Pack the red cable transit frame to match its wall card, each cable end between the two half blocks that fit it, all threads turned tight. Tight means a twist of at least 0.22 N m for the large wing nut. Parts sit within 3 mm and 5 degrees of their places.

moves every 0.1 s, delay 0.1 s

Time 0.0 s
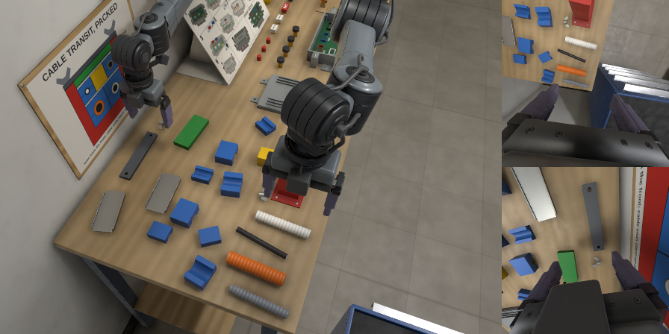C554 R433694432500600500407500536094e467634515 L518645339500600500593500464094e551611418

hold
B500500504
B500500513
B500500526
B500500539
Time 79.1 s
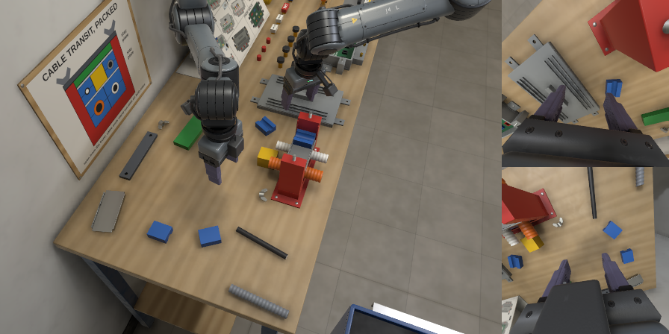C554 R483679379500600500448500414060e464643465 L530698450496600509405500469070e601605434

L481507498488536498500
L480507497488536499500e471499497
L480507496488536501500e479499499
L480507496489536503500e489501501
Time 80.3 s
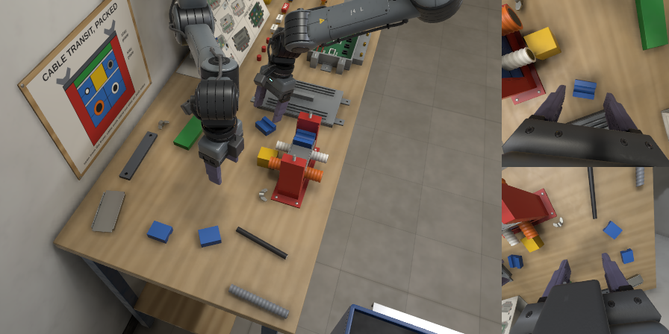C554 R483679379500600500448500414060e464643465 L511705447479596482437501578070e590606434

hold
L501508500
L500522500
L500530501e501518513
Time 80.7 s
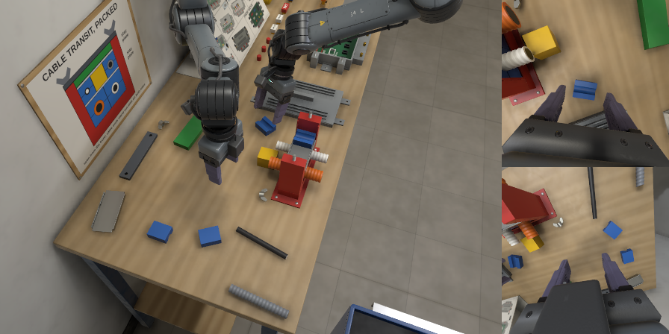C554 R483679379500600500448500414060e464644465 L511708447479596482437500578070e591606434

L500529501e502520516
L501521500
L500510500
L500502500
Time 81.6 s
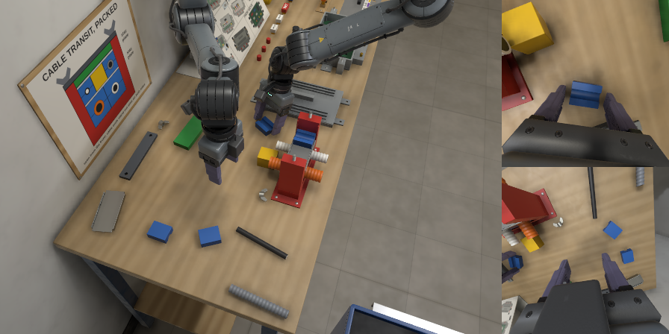C554 R483679379500600500448500414060e464643465 L511719447479596482437500577070e590613439

hold
L500500500500500500460
L500500500500500500460
L500500500500500500490
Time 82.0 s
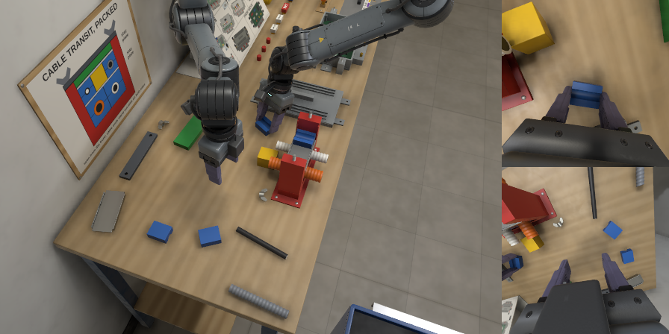C554 R483679379500600500448500414060e464643465 L511719447479596482437500577050e590613439

L500500500500500500490
L500492500500500500490
L500480499
L501468496501499500500
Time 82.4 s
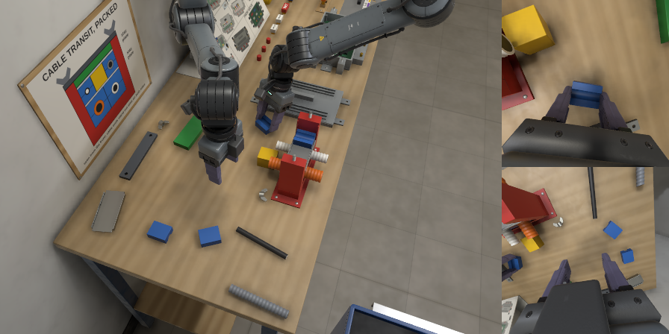C554 R483679379500600500448500414060e464643465 L511716447479596482437500577050e591613439

L503459493501498500500
L505454487501496500500
L507452480501494501500
L509455471501492501500
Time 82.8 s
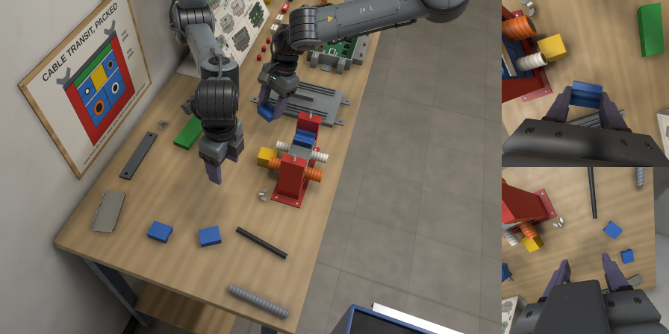C554 R483679379500600500448500414060e464643465 L512698443479596483433499574050e596607435

L512459464501489501500
L514464458502487501500
L515471453502486502500
L516477450502485502500
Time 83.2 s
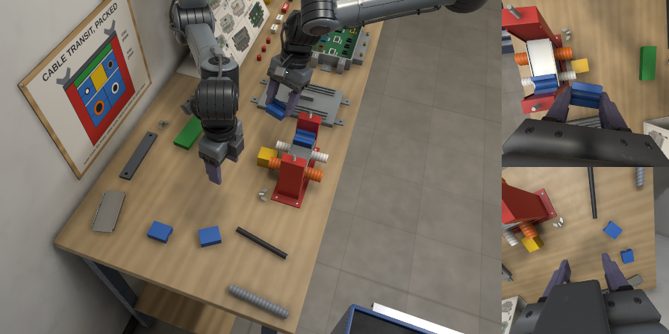C554 R483679379500600500448500414060e464643465 L518681426480596481422496562050e603597430

L517482448502484503500
L517488449501485503500
L516495452500486503500
L511504465500490502500
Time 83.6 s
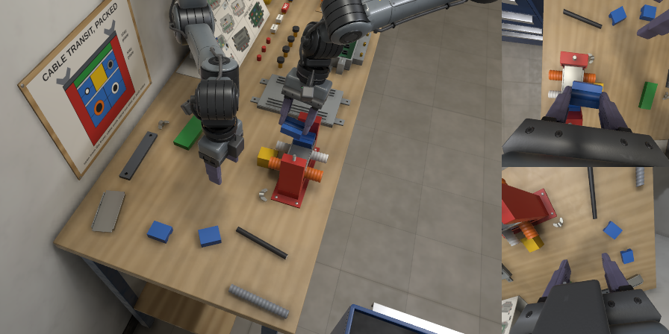C554 R483679379500600500448500414060e464643465 L526674401480596479409490540050e610591429

L505516484500495501500
L501517497
L500509501
hold
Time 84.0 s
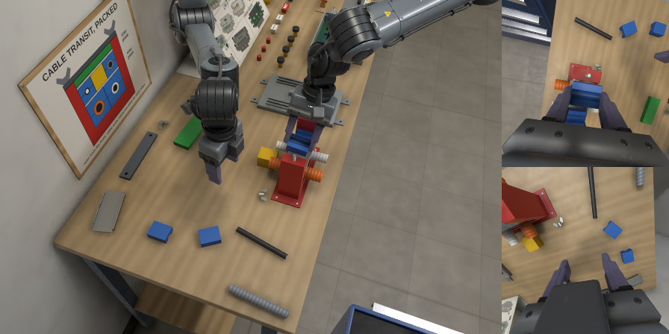C554 R483679379500600500448500414060e464643465 L527679397481596478407489535050e610593430

hold
hold
L499505500
L499509500501500499500
L499508501
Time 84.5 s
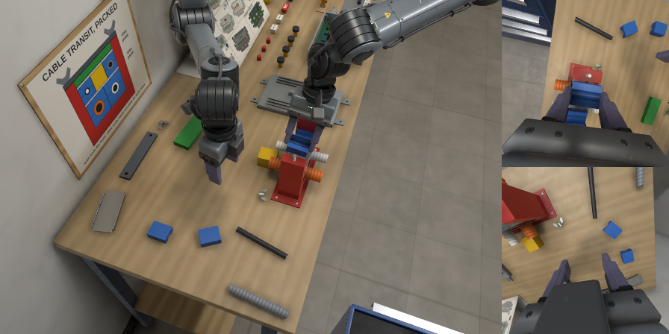C554 R483679379500600500448500414060e464643465 L527681397481596478407490536050e609594430

L500505500
L502503500
L502502499
L500504499498500496500
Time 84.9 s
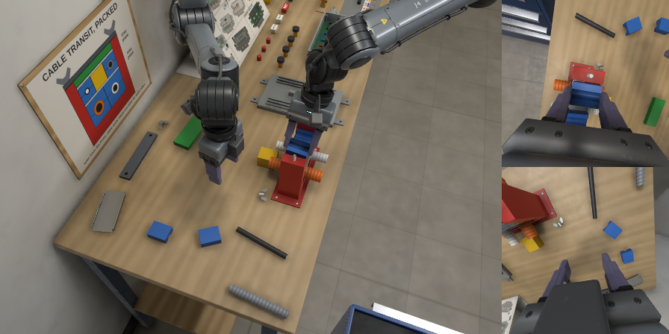C554 R483679379500600500448500414060e464643465 L527683397481596479407490535050e609595430

L499507499497500492500
L499510499497500493500
L499512499499500496500
L499517499
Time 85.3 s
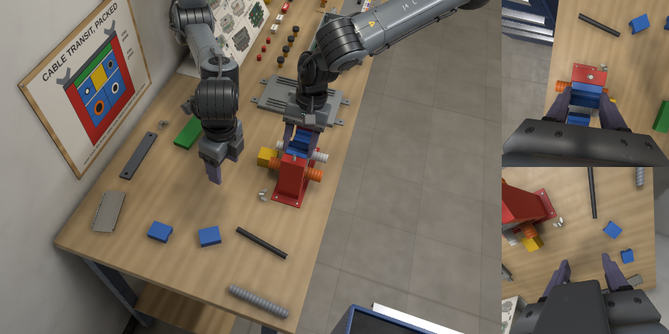C554 R483679379500600500448500414060e464643465 L527686397490596475407499536050e602596429

R500500500 L499520500
L499518500500500503500
L499513499501500505500
L500506499501500502500
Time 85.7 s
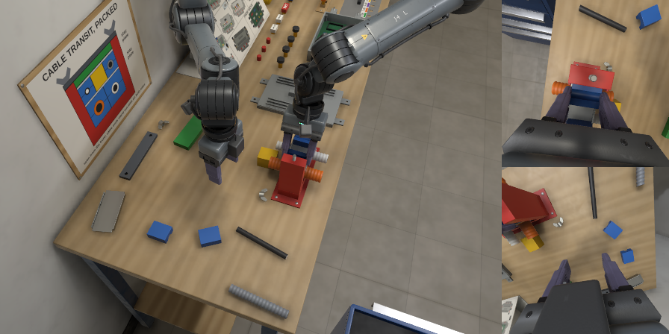C554 R483679379500600500448500414060e464643465 L527694397488596476407497536050e603599431

L501502499499500498500
L501502499498500496500
L500502499
L500502499500500499500
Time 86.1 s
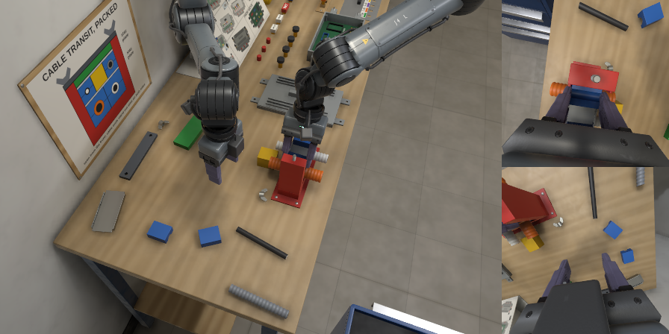C554 R483679379500600500448500414060e464643465 L527696397490596475407500536050e601599431

hold
hold
L500502499501500500520
hold
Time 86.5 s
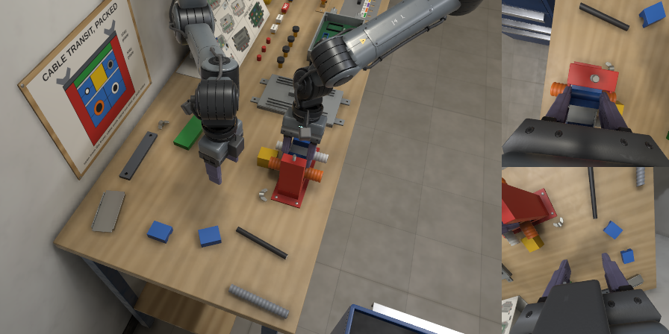C554 R483679379500600500448500414060e464643465 L527696397491596475407500536050e601599431

hold
hold
L499500501
hold
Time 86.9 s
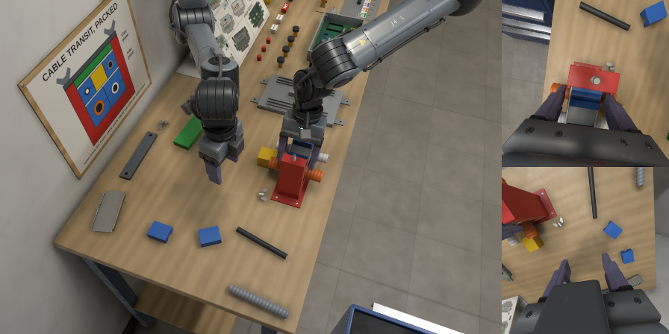C554 R483679379500600500448500414060e464643465 L527696396491596475407500536070e600600431

hold
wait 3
L500493500
L500481500
R504503505500499500500 L502469499
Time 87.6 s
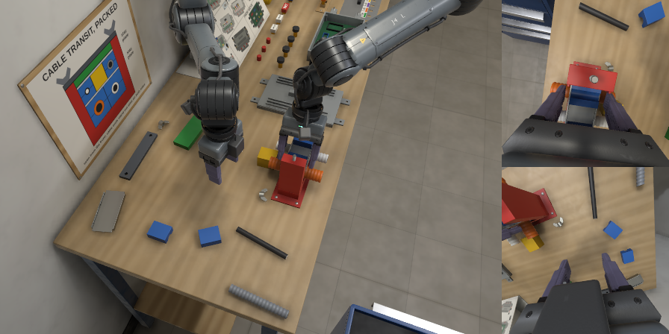C554 R483679379500600500448500414060e464643465 L527692397490596475407500536070e601598430

R510509515500497500500 L505463499
R518516527500496500500 L517470497502500499500
R524522536500494500500e492501528 L534487494505500498500
R528525541500493500500 L547503491507500497500
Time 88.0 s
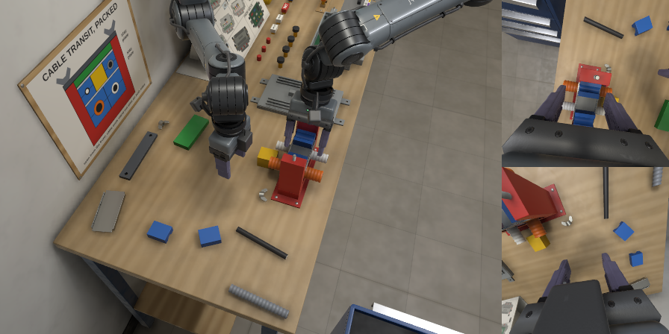C554 R489684388500600500453500412060e464644471 L532680395491597477407500536070e605593428

R529525542500493500500 L551513489508500497500
R529525542500493500500 L552518489508500497500
R527524540500493500500 L552519490508500497500
R523521535500494500500 L551518490508500497500
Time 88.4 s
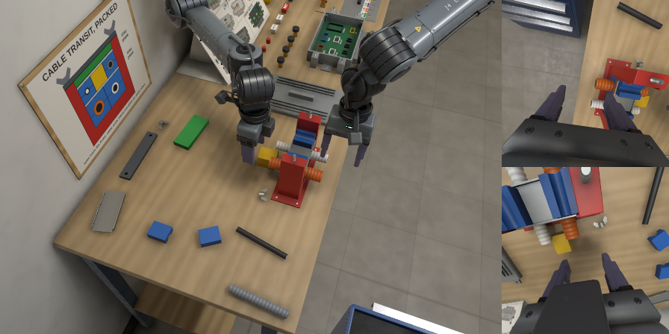C554 R503696408499600500464500407060e458642485 L557687390496599490407500536070e618591431

R517516526500496499500 L548516490507500498500
R510509516500498499500 L541514492505500498500
R505504507 L531510494504500498500
L518506496503500499500
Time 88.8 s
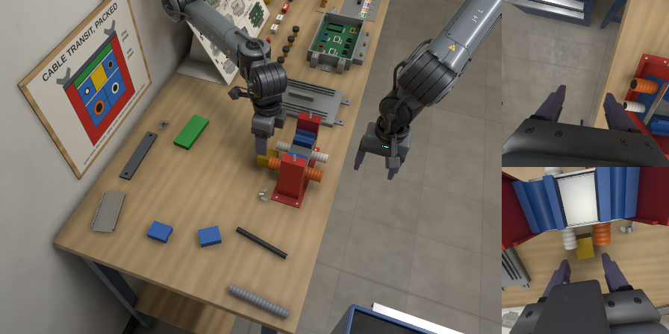C554 R508701416500600500467500405060e456642489 L574693387499600498407500536070e621590433

hold
L501501500
hold
hold
R500514500
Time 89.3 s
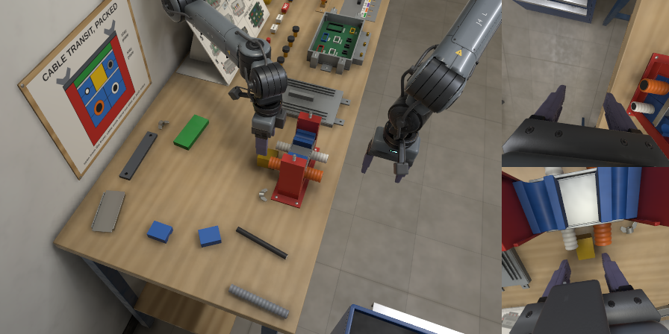C554 R508701416500600500467500406060e456642489 L577694386500600500407500536070e621590433

R500529500
R500532500
R500526500
R500515500
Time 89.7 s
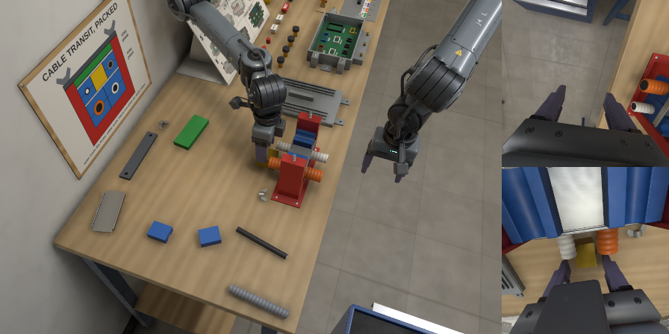C554 R508712416500600500467500405060e461642490 L577694386500600500407500536070e621590433

R500505500
hold
hold
R500500500500499500460
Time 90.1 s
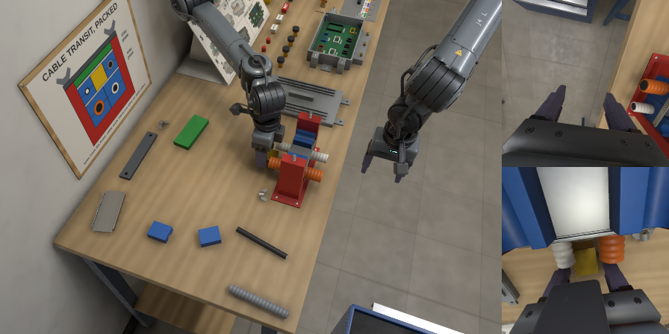C554 R508715416500600500467500405060e461642490 L577694386500600500407500536070e621590433

R500500500500499500460
R500500500500500500460
hold
hold
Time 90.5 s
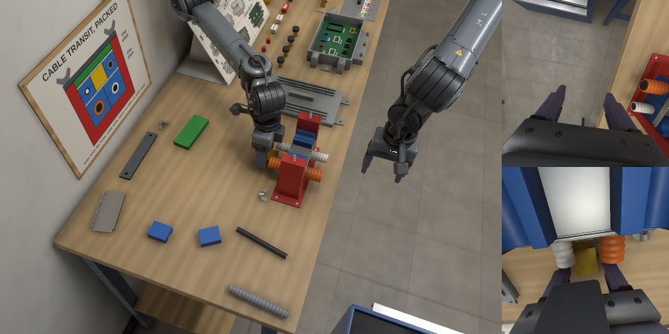C554 R508715416500600500468500405052e461642490 L577694386500600500407500536070e621590433

R500500500500500500460
R500500500500500500490
R500500500500500500490
R499500500500500500490
R494499502
R489497504
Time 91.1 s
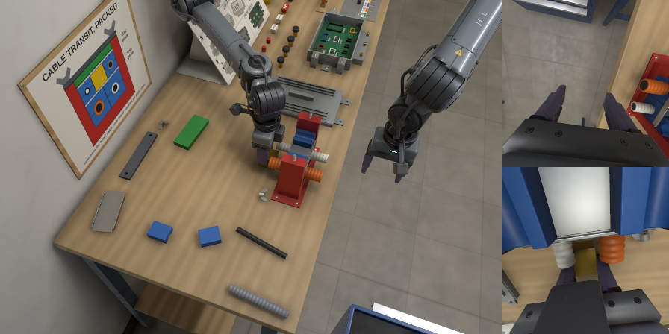C554 R508715416500600500468500405039e461642491 L577694386500600500407500536070e621590433

R491490503
R497481501
R500470500
R500462500
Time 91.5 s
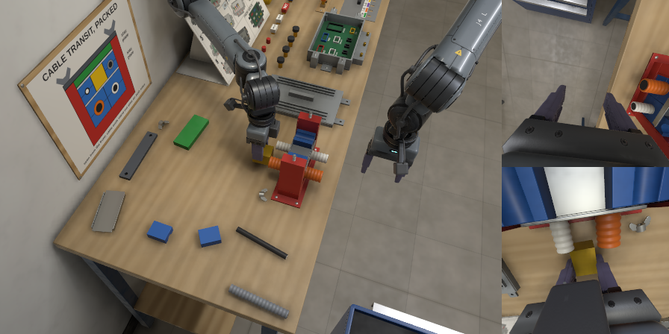C554 R505708417500600499468500405039e457641492 L577694386500600500407500536070e621590433

R501457499500501500500
R505455496499502498500
R515453490497502493500e503502493
R525456484494502488500e517503499
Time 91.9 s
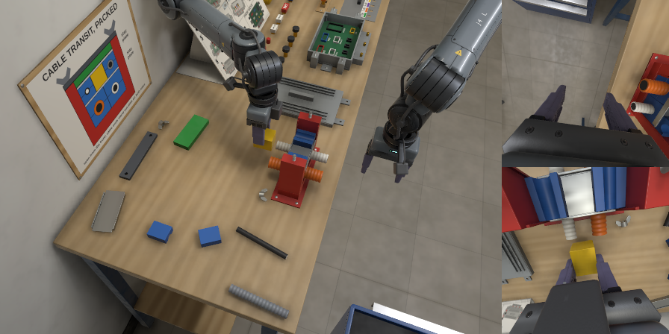C554 R506692416501600498467499406039e453641490 L577694386500600500407500536070e621590433

R539472478490502483500e539503512
R548490476489501483500e553500520
R540502486494500495500e513504486
R524507497500500510500e470506444
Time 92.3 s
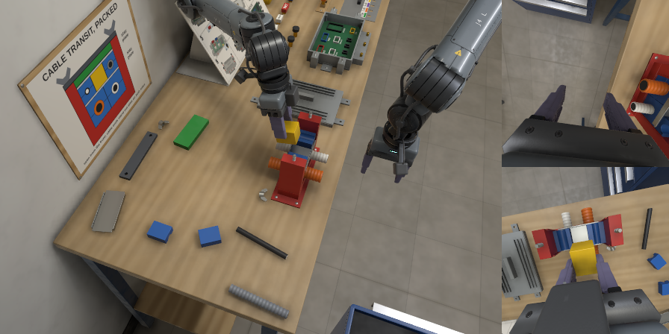C554 R521679407523596486464495407039e468642493 L577694386500600500407500536070e621590433

R509510500503501518500
R504512501504501517500
R500512502504501514500
R497507502503501508500
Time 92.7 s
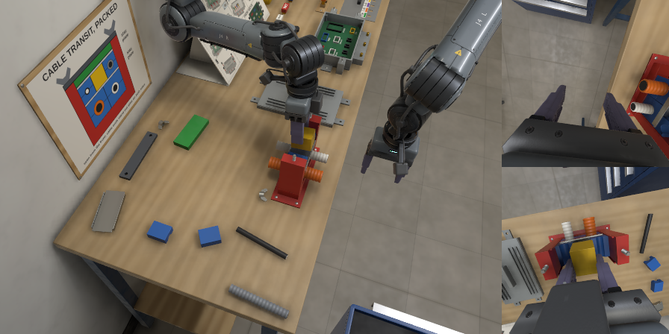C554 R529683406504599488464490407039e458643469 L577694386500600500407500536070e621590433

hold
hold
hold
R501503499
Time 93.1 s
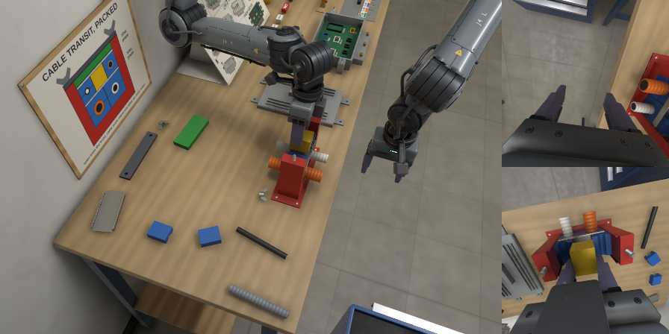C554 R528684407497600491464490407039e458643464 L577694386500600500407500536070e621590433

R501506499499499500500
R500506499
R500504500
R501502501
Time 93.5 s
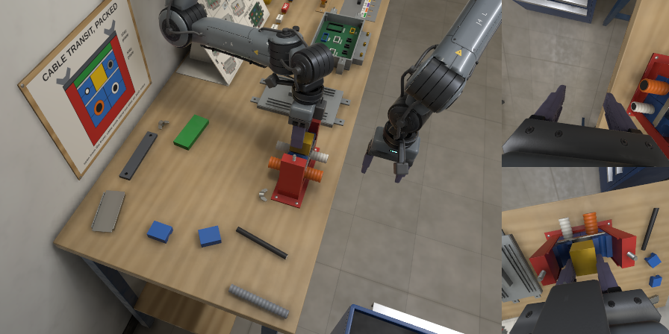C554 R528687406497599490465489407039e458643465 L577694386500600500407500536070e621590433

R501501502501500499500
R500503500504501498500
R500506499508500496500
R500508499506499494500
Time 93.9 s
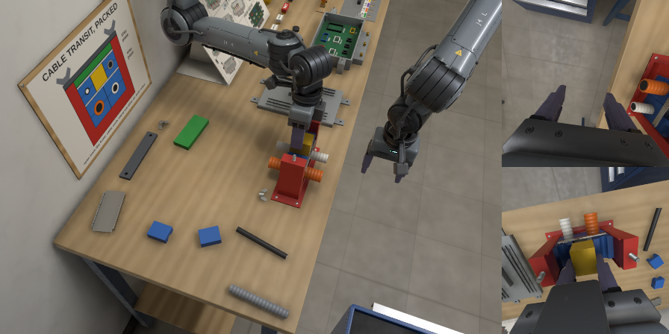C554 R528687407498600492464492407039e460643467 L577694386500600500407500536070e621590433

R499508499501500493500
R498506500500500495500
R499503500
R499502500
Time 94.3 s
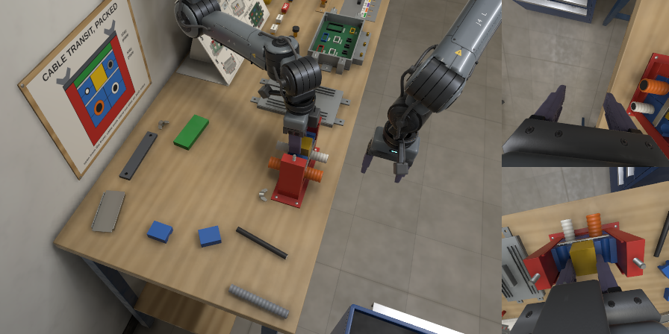C554 R528691406507600497464500407039e467644476 L577694386500600500407500536070e621590433

hold
R500502501501500504500
R501503500502500507500
R500504500503500506500
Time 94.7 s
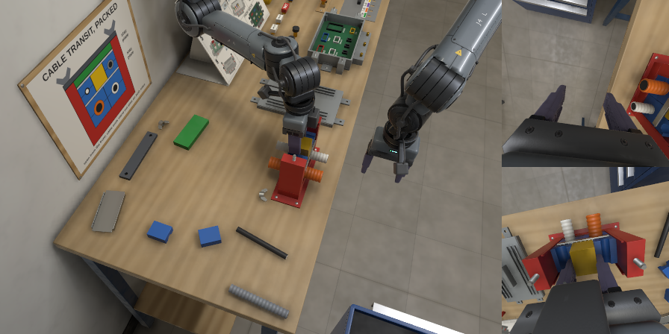C554 R528691406504600498465499407039e466644473 L577694386500600500407500536070e621590433

hold
hold
hold
R500503500
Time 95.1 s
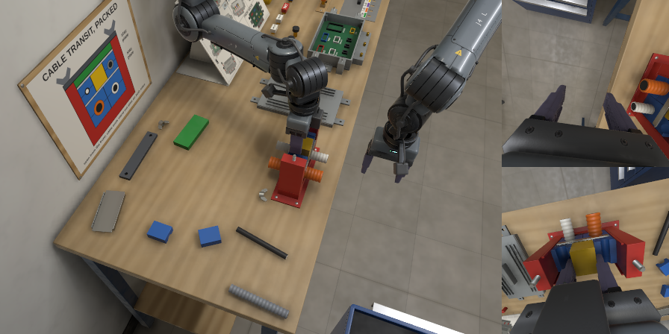C554 R528691406502600499464500407039e466644472 L577694386500600500407500536070e621590433

R500501500
R499501500
R498501501500500500500
R498502501
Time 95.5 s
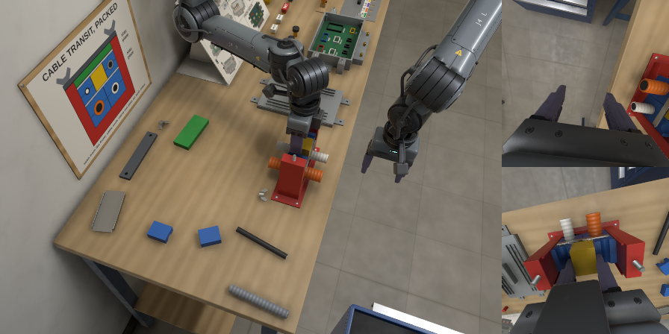C554 R528690406501600500464500407039e466644471 L577694386500600500407500536070e621590433

hold
R501500499
R503500499
R502501499
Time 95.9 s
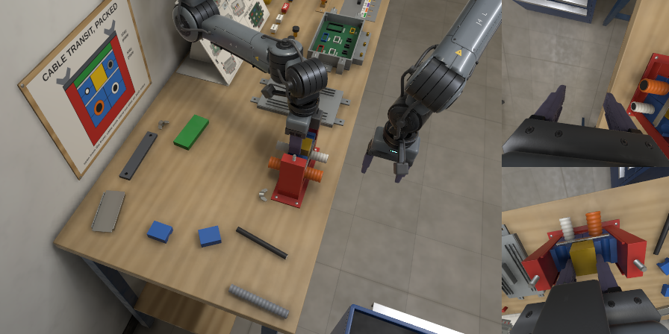C554 R528691406501600500464500407039e466644471 L577694386500600500407500536070e621590433

R500503500
hold
hold
R500502500500500500510
R500502500500500500508
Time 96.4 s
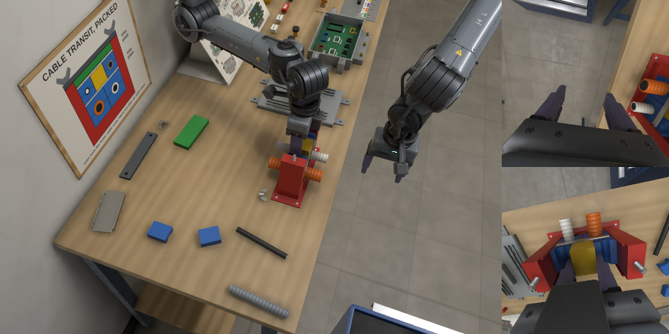C554 R528691406501600499464500407039e466644471 L577694386500600500407500536070e621590433

hold
hold
hold
hold
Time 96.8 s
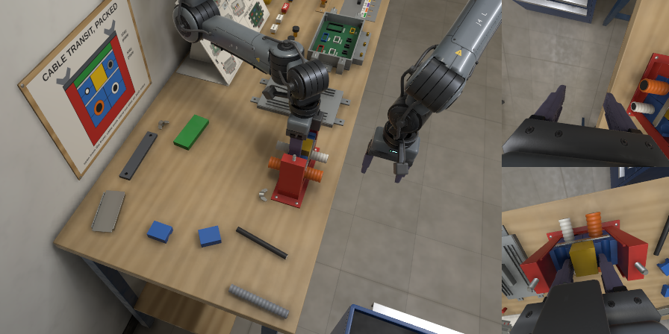C554 R528692406500600500464500407049e466644471 L577694386500600500407500536070e621590433

R500493500
R500481500
R490473497499501497500
R474472493498502493500
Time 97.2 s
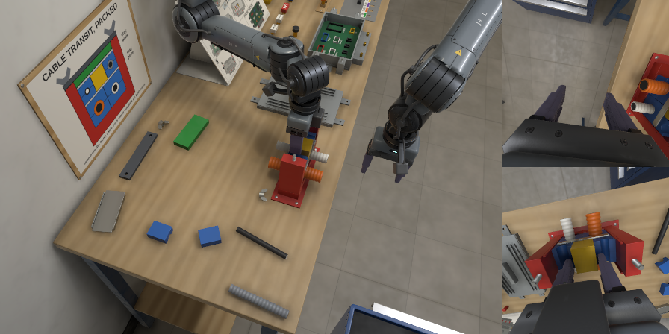C554 R528688406501600499464500407047e466644470 L577694386500600500407500536070e621590433

R461479488498502493500
R454489482498503496500
R452500476500503500500
R453510472501504504500
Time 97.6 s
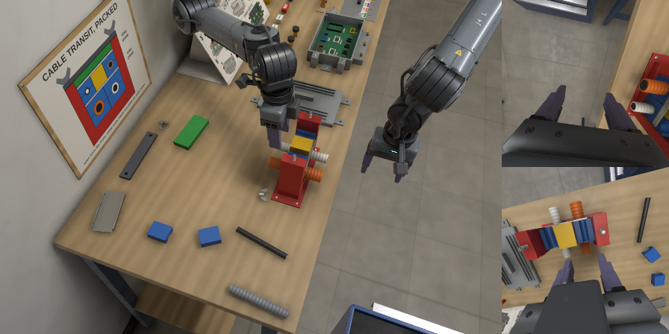C554 R513679401510599496461500408047e464644479 L577694386500600500407500536070e621590433

R457517468502505505500
R460522467501504504500
R463524466500504502500
R463526466500505501500
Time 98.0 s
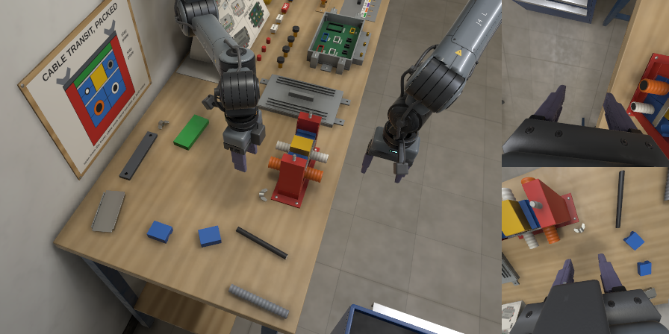C554 R493685388505600498456500410047e467644475 L577694386500600500407500536070e621590433

R463526466500507500500
R463526466499510501500
R465525468500512502500
R466524469501514502500
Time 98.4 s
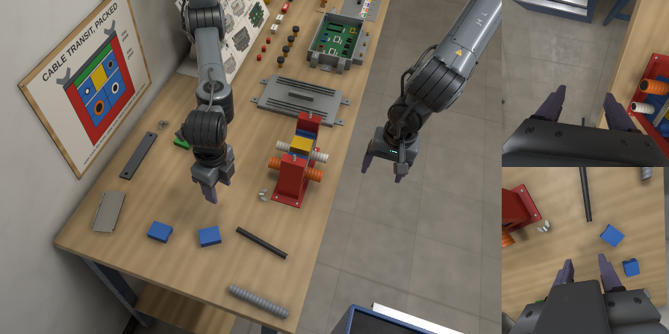C554 R477697374504600498446500416047e472643465 L577694386500600500407500536070e621590433

R471521473501514503500
R478516481501511503500
R486510489501507502500
R495504495
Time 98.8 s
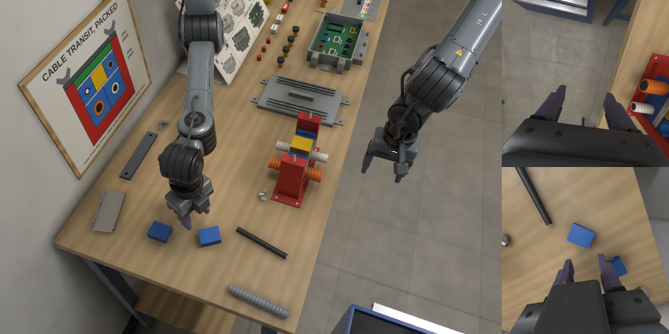C554 R464706363500600500431500428047e471641452 L577694386500600500407500536070e621590433

hold
hold
hold
B502503505
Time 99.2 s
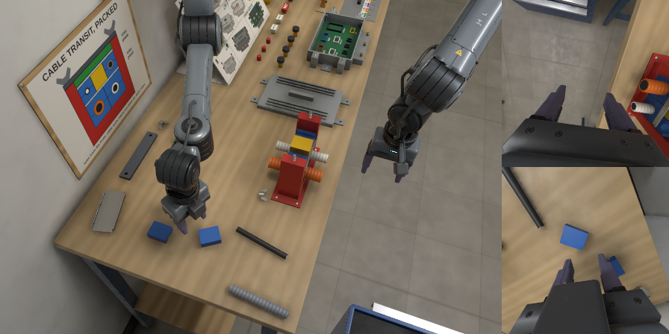C554 R463707362500600500429500429047e470641450 L577694386500600500407500536070e621590433

B507511518
B513521536
B518529550
B520533556
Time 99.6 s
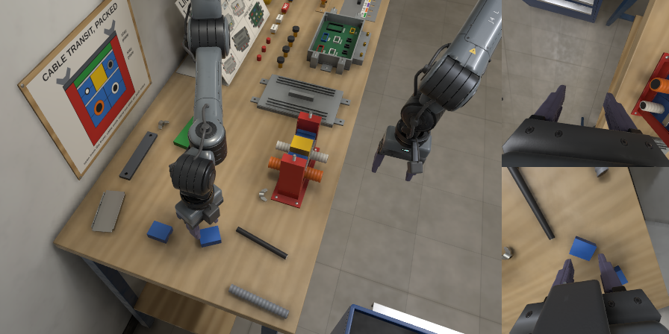C554 R480707355500600500435500424047e485641442 L592694388500600500404500529070e636590439

B519531552
B515524541
B508513523
hold
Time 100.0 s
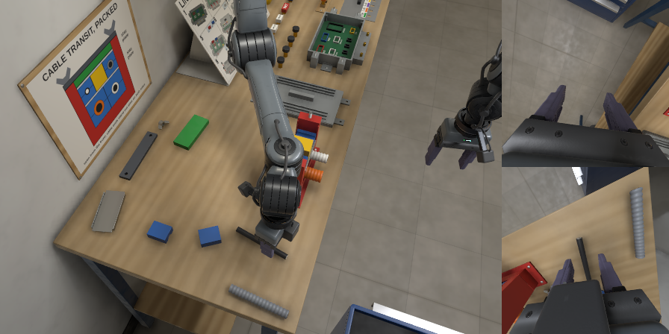C554 R516707346500600500446500416047e504641434 L622694394500600500401500515070e655590450

hold
hold
hold
hold
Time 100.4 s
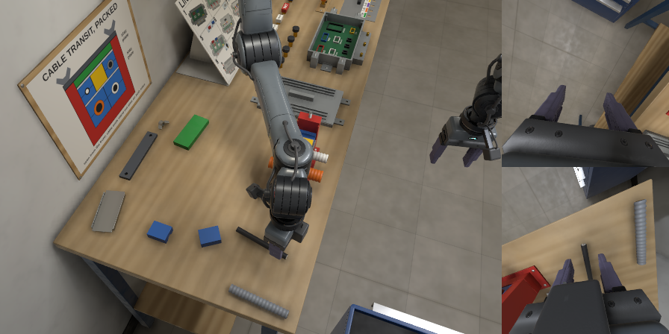C554 R515707346500600500446500416047e503641434 L621694394500600500401500515070e655590450

hold
R500509500
R500519500
R500523500
